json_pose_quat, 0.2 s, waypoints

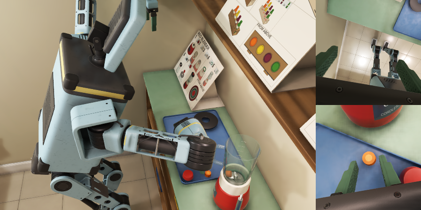R 462 -274 818, 32 -53 -79, -86 -51 -1, 40. L 380 289 1253, 0 0 -100, 0 -100 0, 110. Base. Camera 48 -1000 1889, 20 73 -65, 96 -28 -1
{"right": {"position": [0.462, -0.274, 0.818], "rotation": [0.157, 0.821, -0.469, 0.285], "gripper": 0.040}, "left": {"position": [0.380, 0.289, 1.253], "rotation": [0.000, 1.000, 0.001, 0.000], "gripper": 0.110}, "base": [0.000, 0.000, 0.000]}

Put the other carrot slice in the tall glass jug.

{"right": {"position": [0.469, -0.285, 0.801], "gripper": 0.018}, "left": {"position": [0.380, 0.288, 1.253]}}
